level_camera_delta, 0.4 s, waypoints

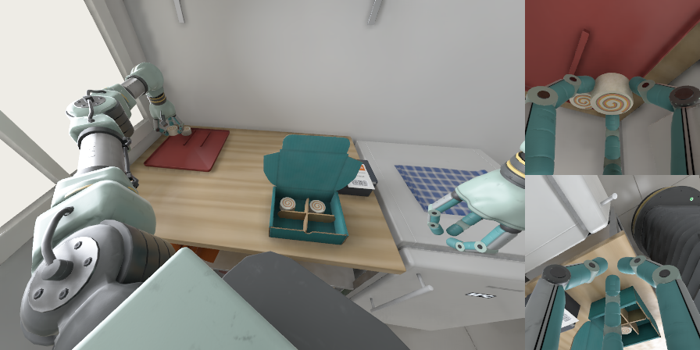R 369 323 167, 1 100 -1, -92 0 -40, 14, tips 0 -15 146, 13 8 147, -13 8 147. L -407 403 707, -9 96 26, -64 14 -75, 45, tips 0 29 146, 26 -15 147, -27 -16 147. Base. Head 36 44. Camera 1329, 0 70 72, 100 0 0

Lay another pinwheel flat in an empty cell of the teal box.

R500500500500500500501t500500500i500500500m500500500 L600463395499509496485t500496499i496504498m504503498 B500500500 E500500
